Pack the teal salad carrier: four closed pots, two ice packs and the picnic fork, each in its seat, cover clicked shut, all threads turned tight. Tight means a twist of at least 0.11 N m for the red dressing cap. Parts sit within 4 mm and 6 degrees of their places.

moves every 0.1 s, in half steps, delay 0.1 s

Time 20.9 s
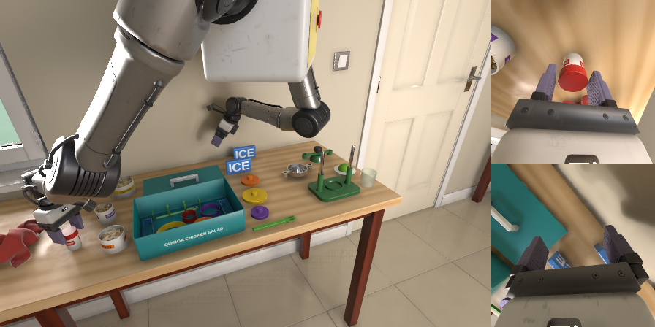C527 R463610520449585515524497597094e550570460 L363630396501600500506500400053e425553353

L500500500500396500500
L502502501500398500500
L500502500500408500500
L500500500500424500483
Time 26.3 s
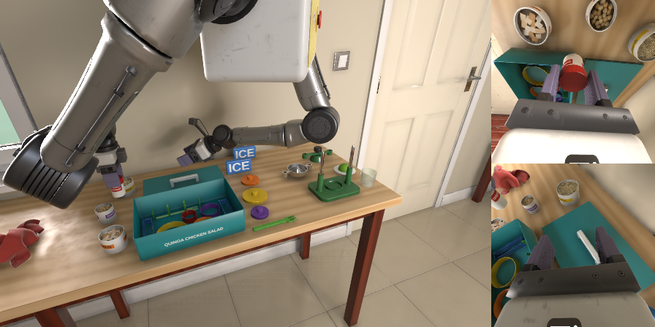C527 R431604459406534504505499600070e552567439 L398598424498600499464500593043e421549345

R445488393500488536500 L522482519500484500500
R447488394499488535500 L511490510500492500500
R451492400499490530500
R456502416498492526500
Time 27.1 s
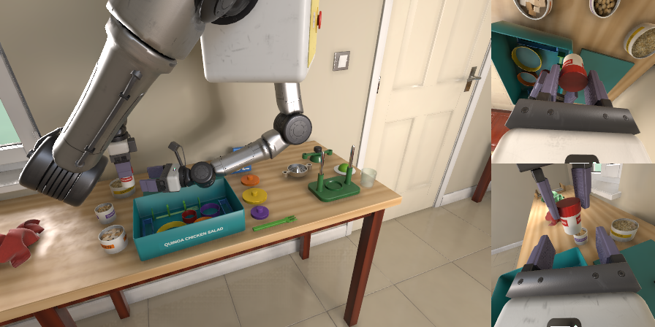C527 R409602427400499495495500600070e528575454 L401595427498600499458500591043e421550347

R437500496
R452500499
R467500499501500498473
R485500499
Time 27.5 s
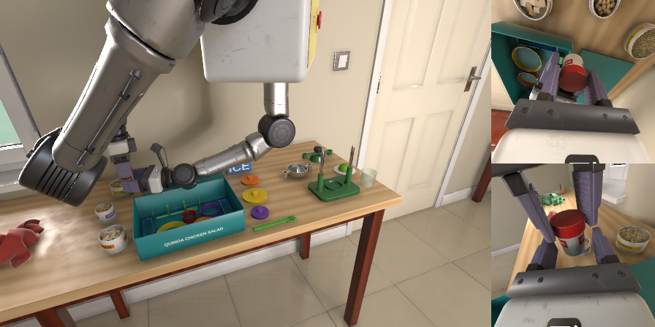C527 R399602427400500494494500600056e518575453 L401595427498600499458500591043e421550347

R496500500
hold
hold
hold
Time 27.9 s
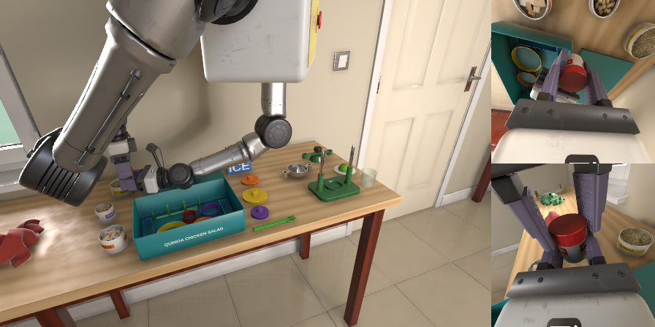C527 R398602427400500494494500600037e518575452 L401595427498600500458499591043e421550347

R499500502500500500495
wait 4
L500500500500526500500
L500500500500556500500
L498500499500580500500
L498500499500592500500
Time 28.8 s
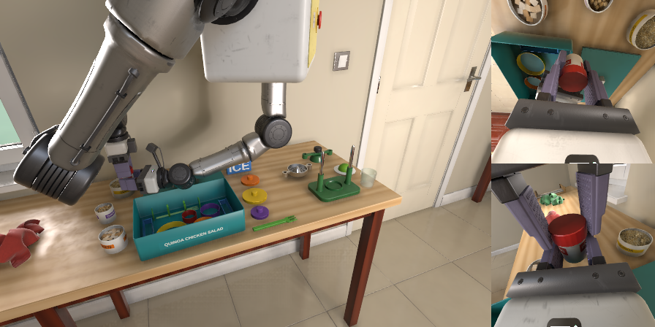C527 R398602427400500495495499600037e517575452 L401596427498600501492499600043e418547346

L500500500500596500500
L501500498500596500500
L500500500500588500500
L500500500500572500500
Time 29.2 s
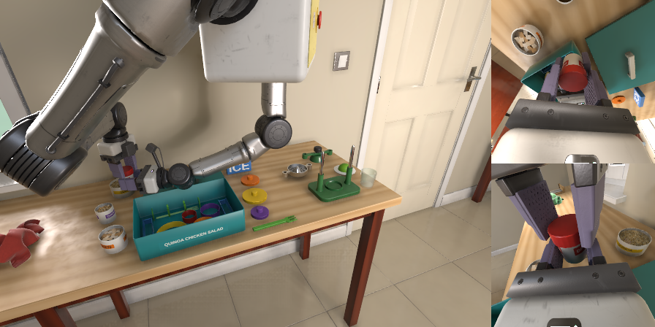C527 R397603427400501495495499600038e518575451 L401596427498600501549500587043e413540346

L498500499501544498500
hold
hold
hold
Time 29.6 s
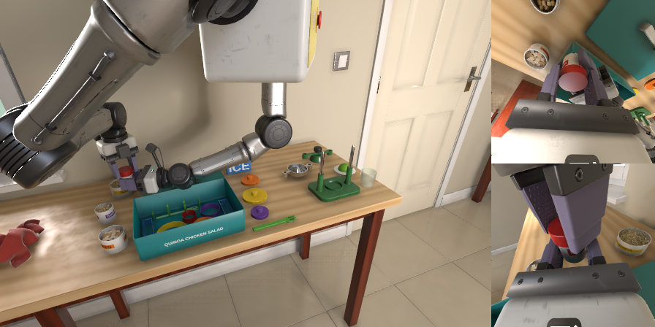C527 R398602427400501495495499600037e518575451 L401596427499600501569500572043e411539346

R501500498497498501519 L500500500502502501500
hold
hold
hold
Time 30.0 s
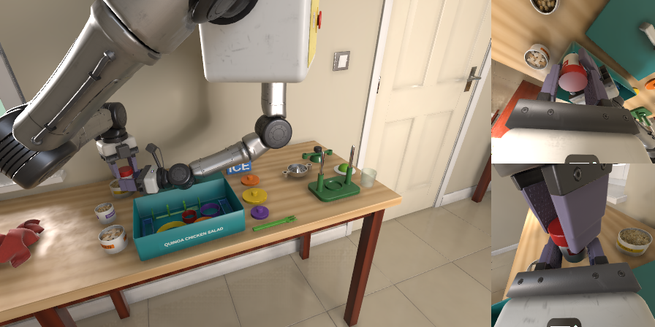C527 R398603427400500495495500600055e518575452 L401596427498600502570500571043e411539345

hold
hold
hold
hold
R521500503500500500514
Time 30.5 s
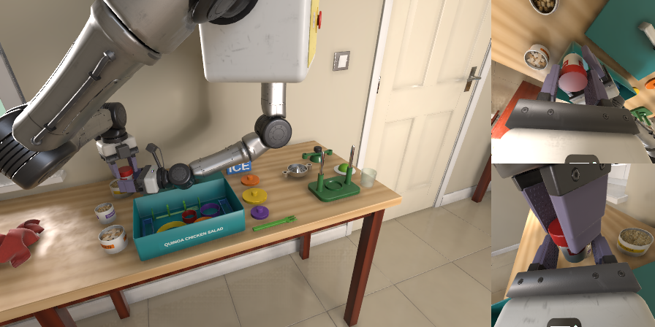C527 R398602427400500494494500600056e517575452 L401596427498600502570500571043e411539345

R545500504
R569502505
R582500511501500498500 L504500500
R585500530500500491500 L521504499
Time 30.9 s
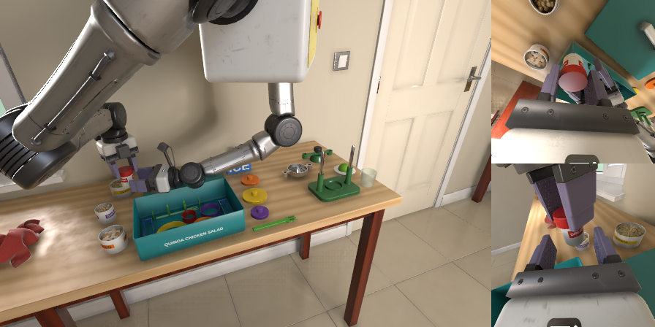C527 R413602429400502494494500600070e530575455 L402596427498600502570500571043e411539345

R584500552500500482500 L546510498
R579502570501500476500 L576516495
R572502580502500472500 L597520492
R570502585501500470500 L606522492498500499500
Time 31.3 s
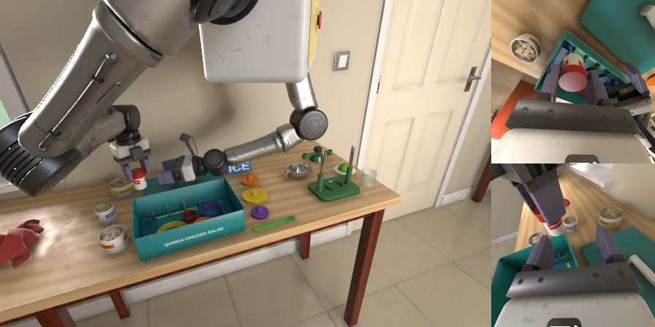C527 R428603442402518494494500600070e551569454 L416599426498600502570500571043e415543344

R570502585501500470500e565468472 L602522492
R570502585501500470500 L588518494
R570502585501500470500 L572514495
R570502585501500470500 L553510497
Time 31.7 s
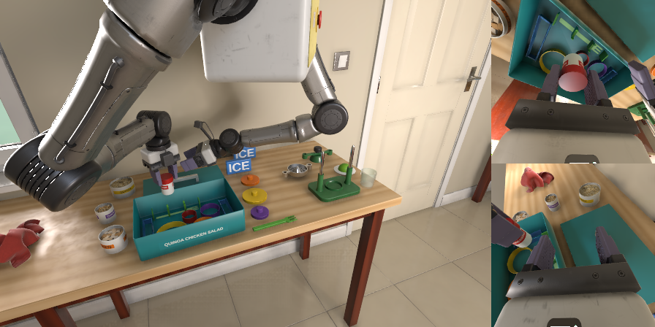C527 R444603461409540494494501600070e563563449 L436603424498600501570500571043e421550344

R570502585503500470500 L535506497
R572500586503500470500e537480529 L518504500
R571500583501502470500e536480540
R567500582501502470500e531478546
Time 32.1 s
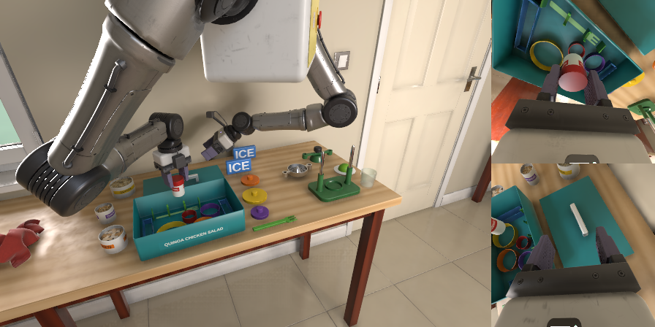C527 R460603479420560495494500600070e572558455 L441604424499600501570500571043e423551344

R563502575502500472500
R554502567502500477500
R545500553501500480500
R533500538500500487500
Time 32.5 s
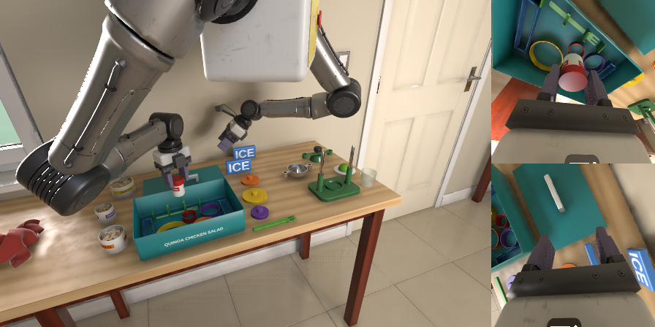C527 R472603494432574496494500600070e577553465 L441604424499600501570500571043e423551344

R523500527500500491500
R512500512501500494500
R503500504
hold
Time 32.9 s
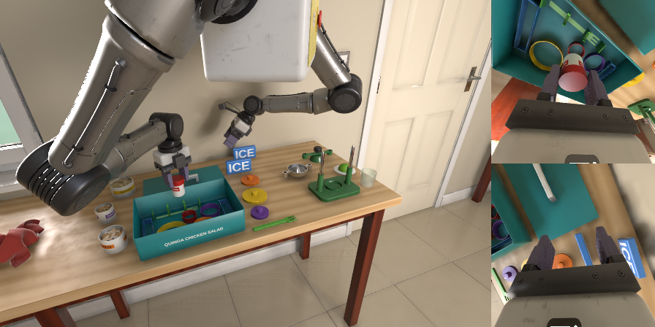C527 R475603498436577496494500600070e578552468 L441604424499600501570500571043e423551344

hold
L516514499
L530532497499502497500
L526556497
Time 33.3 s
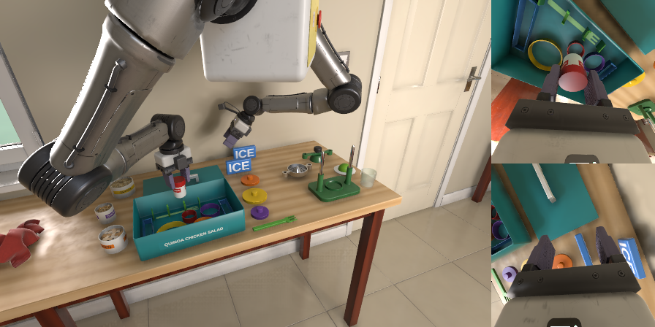C527 R475603498436577496494500600070e578552468 L445609424500600501571499571043e425553344

L512572499500500500500
L503568499
L503554499
L500542500
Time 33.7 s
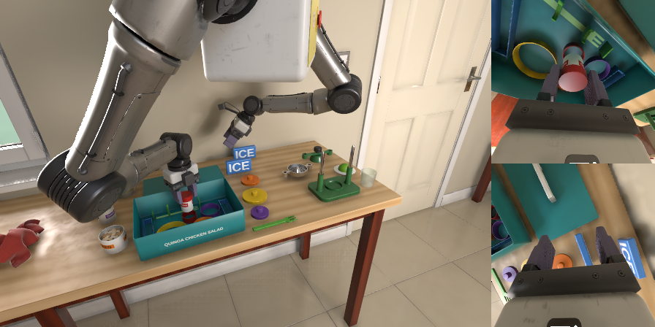C527 R475603497436577496494500600070e578552468 L445621423500600501571500571043e429556345

L499536502
L500530500
L500524500
L500514500
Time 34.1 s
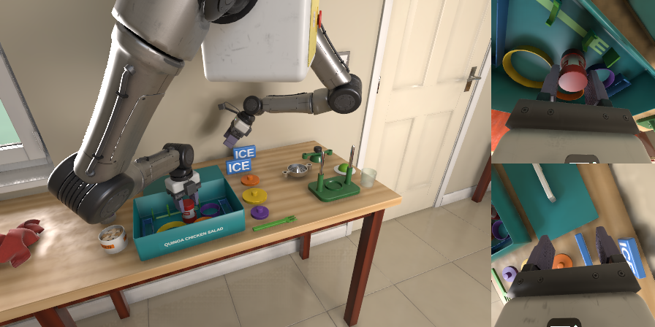C527 R475603497436577496494500600070e578552468 L445628424500600501571500571043e431558346

L500504500
hold
hold
L500500500500500500510
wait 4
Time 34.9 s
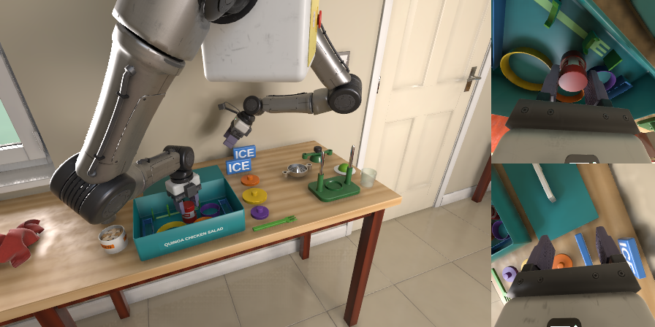C527 R475603498436577496494500600070e578552468 L445629424500600501571500571053e432558346

hold
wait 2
L500478500e499500493
L500454500502500501500
L497440501511500510500
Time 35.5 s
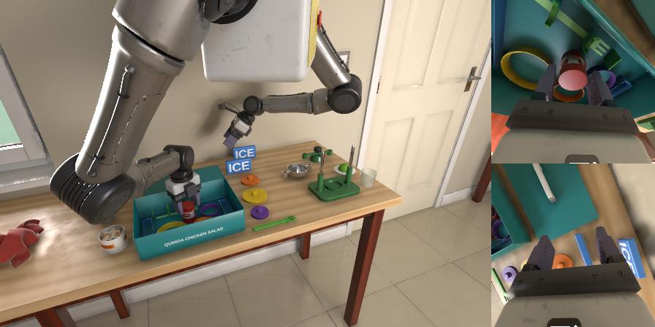C527 R475603498436577496494500600070e578552468 L446626424499600501571499571053e431558345

L494438504521500521500
L492456507534500535500
L491476509544498546500
L495486506544500546500
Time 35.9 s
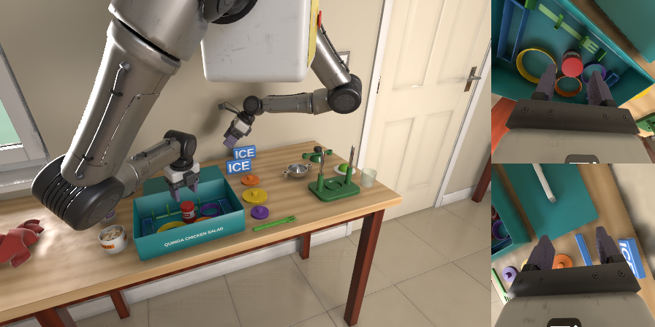C527 R475603498436577496494500600070e578552468 L444614425475594525570500571053e431557337

L496486507539500539500
L496488507529500527500
L498494504520500519500
L497496501511500510500
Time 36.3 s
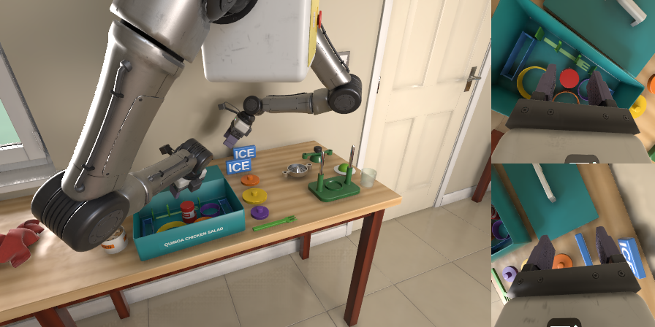C527 R475603498436577496494500600070e578552468 L443612426457579543570500571053e435559331

hold
hold
hold
hold
B498499493
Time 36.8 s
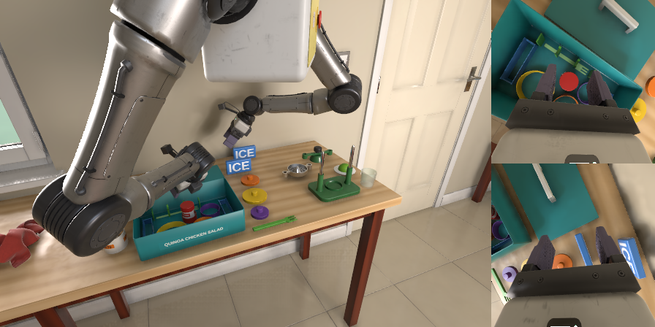C527 R475603498436577496494500600070e578552468 L443612426455577545570499571053e436559330

B496497482
B494495469
B491493456
B489492445
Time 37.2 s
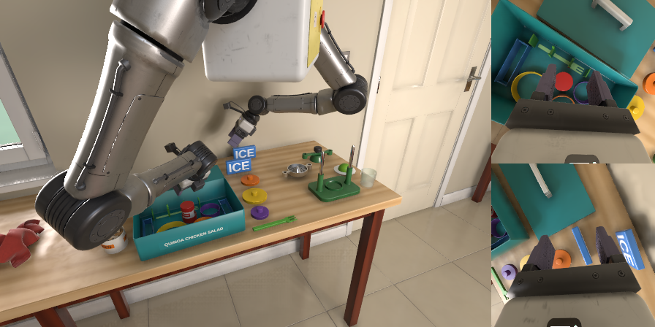C527 R483603501436577500501500600070e587552463 L447612432458577548575499566053e433559338

B488490437
B487488431
B486486427
B487485425
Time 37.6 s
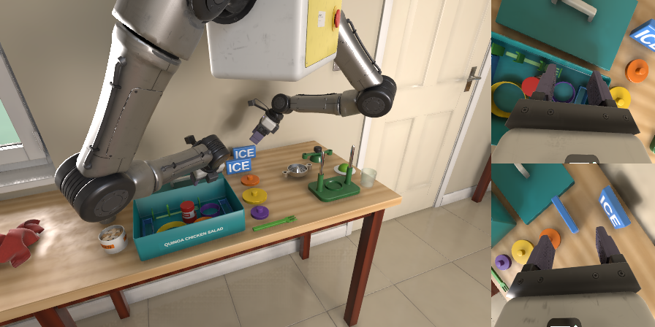C527 R510603507437577513520500598070e605552449 L461612446468577556586499550053e429559358

B488485425
B490486428
B491486434
B493487442
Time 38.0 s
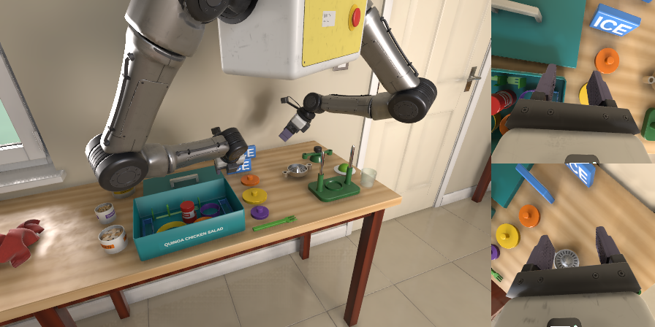C527 R542603509442577526541500591070e621552433 L480612461481577561595499530053e429559382

B495489451
B496492462
B498494475
B499497488
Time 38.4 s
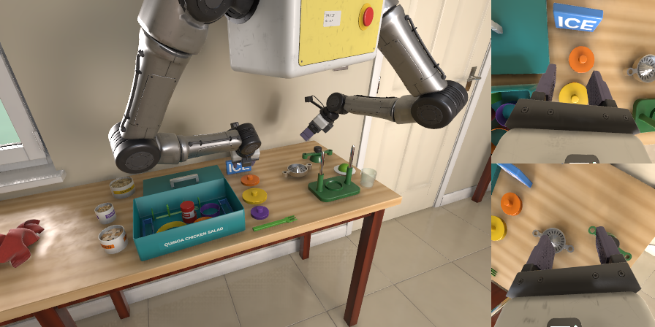C527 R561603508446577534553500585070e627552423 L493612469490577563599499517053e431559396

hold
hold
hold
L501500503
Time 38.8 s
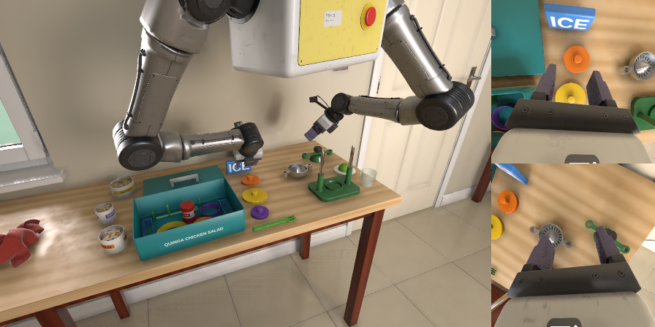C527 R562603508446577535554500584070e627552422 L494612469490577563599500516053e431559396

hold
hold
hold
L506512487500498500493
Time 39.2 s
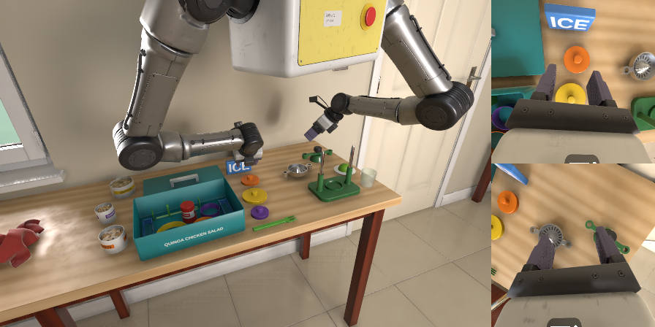C527 R562603508446577535554500584070e627552422 L494612469491577563599499516053e431559396

L511526472
L517538455500496500500
L522546446500494500500
L521546448
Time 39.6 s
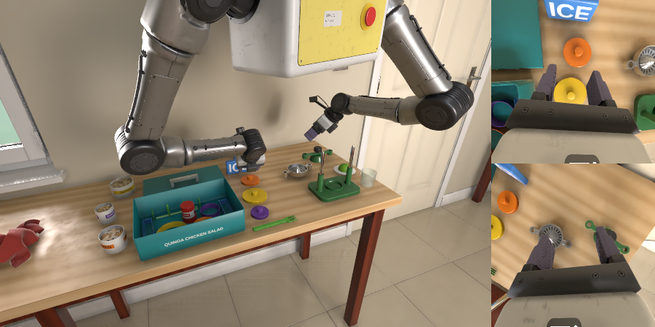C527 R562603508446577535554500584070e627552422 L497618462489577563598499518046e435563390

L519540456500496500500
L511528468
L508518479500498500500
L503510488
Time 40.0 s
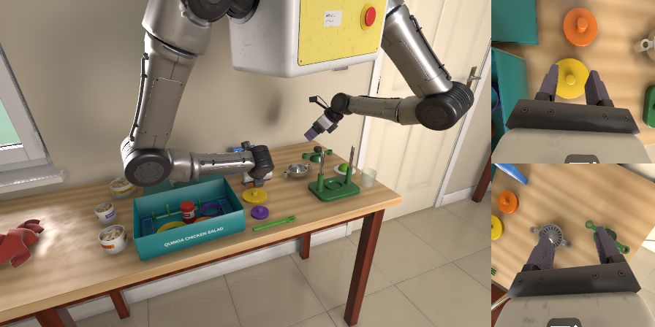C527 R562603508446577535554500584070e627552422 L500626454487577563598499520046e439565385

L502504496
hold
hold
L497510510
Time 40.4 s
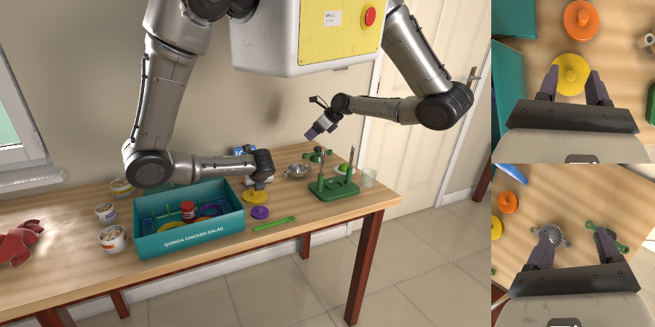C527 R562603508446577535554500584070e627552422 L501627453487577563598499521046e439566385

L496522518
L495528520
L497528514
L498526508499500502500
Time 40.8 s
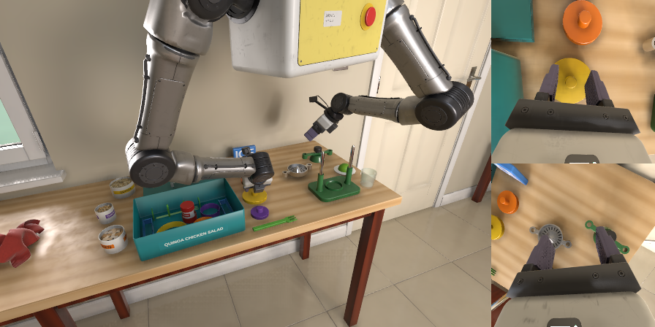C527 R562603508446577535554500584070e627552422 L500633457487577563598500521046e441566387

L499522502
L500512500
hold
hold
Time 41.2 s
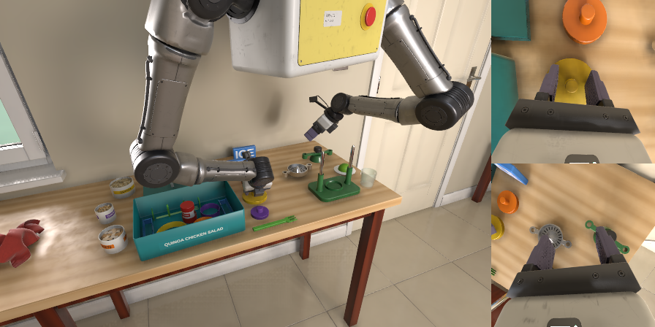C527 R562603508446577535554500584070e627552422 L500635457487577562598500521046e442567388

L500500500500500500467
hold
hold
hold
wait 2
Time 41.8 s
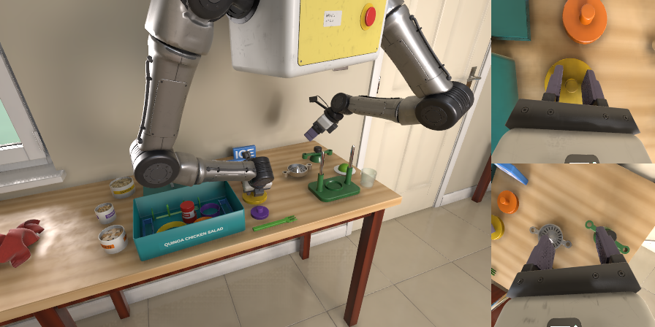C527 R562603508446577535554500584070e627552422 L500635457487577562598500521021e443567388

hold
hold
hold
L500500500500500500491
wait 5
L497476501
L495450502500498500500
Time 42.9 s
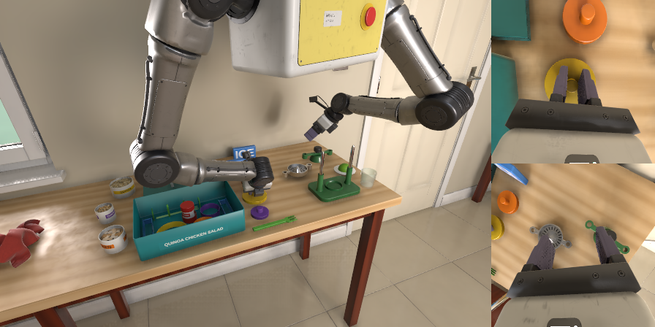C527 R562603508446577535554500584070e627552422 L500635457486577562598500521020e442566388

L479420503500496500500
L460402505500492500500
L432406507500488500500
L410426512502484501500
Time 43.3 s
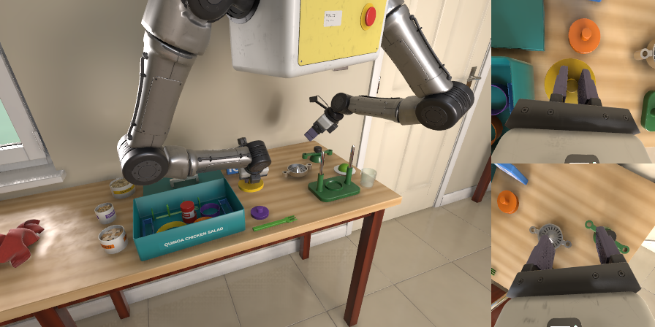C527 R562603508446577535554500584070e627552422 L494616457484577562597500525020e432561386

L387458514502482501500e433454483
L373486514500478500500
L368500516500476500500
L369504514500476500500
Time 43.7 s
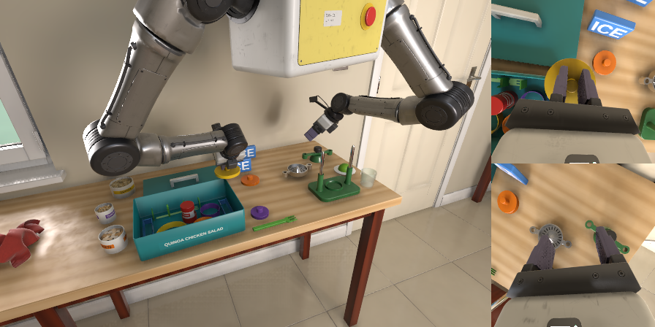C527 R562603508446577535554500584070e627552422 L468609460475577559592500539020e419552381

L369504514500478500500
L369504514499478502500
L369506514499478502500
L370508515500478500500
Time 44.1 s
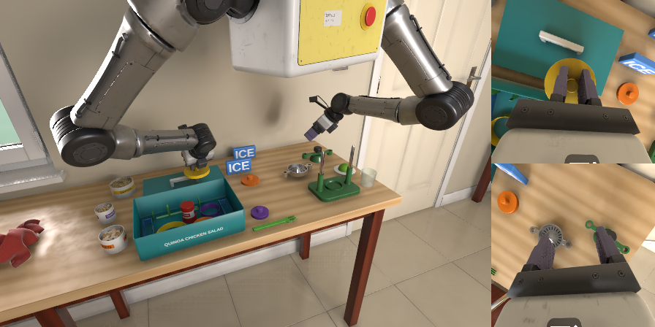C527 R562603508446577535554500584070e627552422 L440610463465577554584501554020e410543377

L370506515500476500500
L370506515500476500500
L376506513500478500500
L384506510500480500500
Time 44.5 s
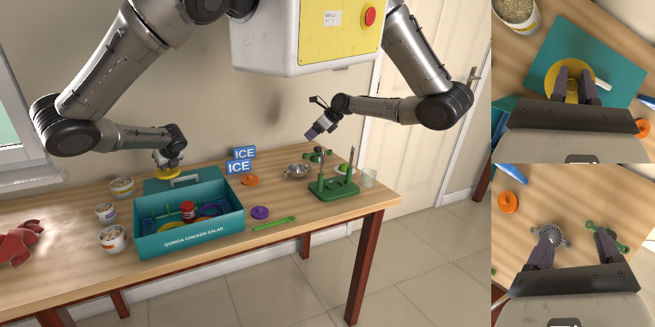C527 R562603508446577535554500584070e627552422 L411612466457577547573500568020e406538377

L400504509500484500500
L420504510500486500500
L443502508499490502500
L462502504499494502500
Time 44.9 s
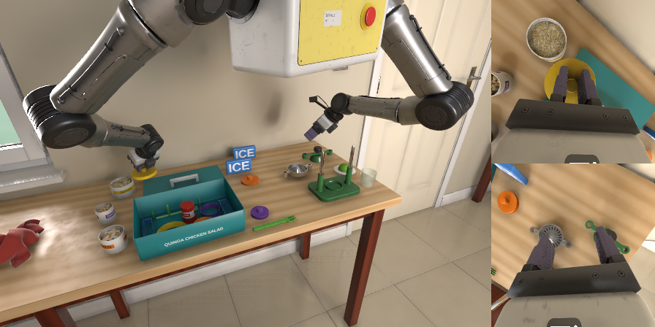C527 R562603508446577535554500584070e627552422 L391613468451577541565500576020e404536380

L482500500502496501500
L494500499
L500500500500500500500
hold
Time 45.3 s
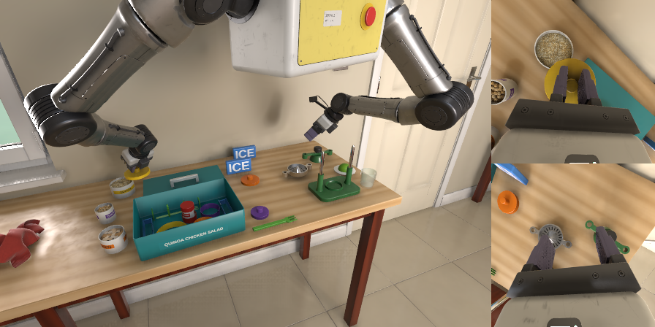C527 R562603508446577535554500584070e627552422 L387613469450577540563500578020e404535380

L497500501
L479506501
L458510504
L438512508
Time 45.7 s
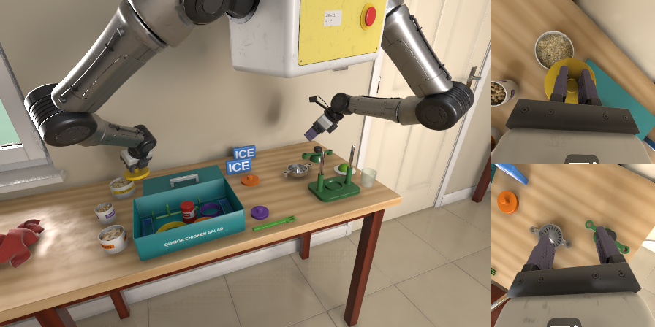C527 R562603508446577535554500584070e627552422 L384614469450577540563500578020e404535381

L429516510
L437518507
L453516506
L472520502
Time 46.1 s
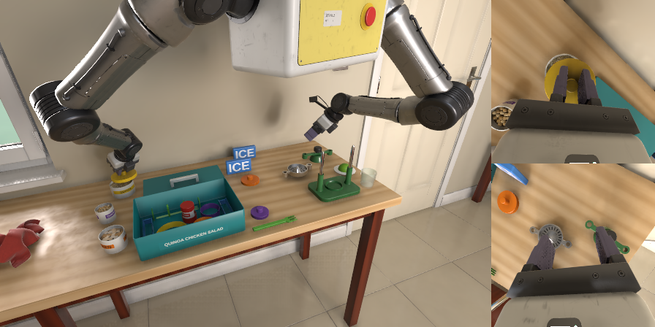C527 R562603508446577535554500584070e627552422 L370617471450577540563500578020e404535386

L488524501
L496528498
L500530500
L500530500
